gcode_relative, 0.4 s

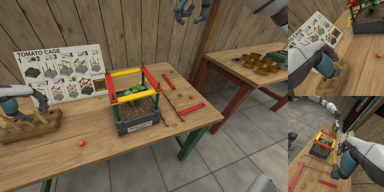R 602 -482 393, 0 0 -100, 34 94 0, 24, tips 24 28 133, 25 89 135, 9 55 92. L 733 180 123, -3 3 -100, -62 78 4, 32, tips 21 -32 153, 33 -84 154, 9 -84 154. Base. Head -32 43. Camera 248 -44 493, 62 -39 -68, -53 -85 0

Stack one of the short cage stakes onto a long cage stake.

T1 G91 G1 X0.0 Y0.0 Z0.0 A0.0 B0.0 C0.0 S23.5
T2 G91 G1 X0.1 Y0.0 Z-4.6 A0.0 B0.0 C0.0 S21.2
T2 M100 (thumb) 0.2 -3.3 0.0
T2 M100 (index) 0.0 4.6 0.0
T2 M100 (middle) 0.0 4.6 0.0
